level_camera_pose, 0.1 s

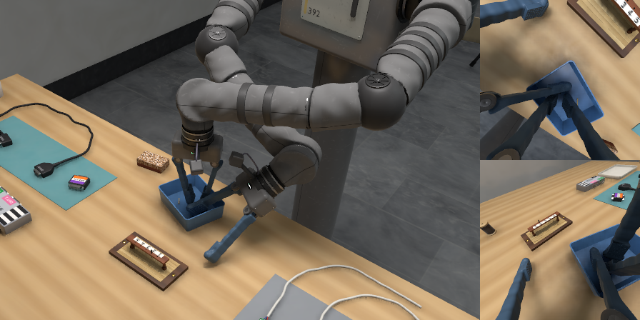R -35 776 770, -76 60 -25, -33 -1 95, 124. L -52 767 866, 0 100 0, -99 0 13, 11. Camera 798, 3 60 80, 100 -6 0
R491694442424560475467499595124 L487692466500600500401500513011

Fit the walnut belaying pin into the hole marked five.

R491694442424560475468499595124 L487693466
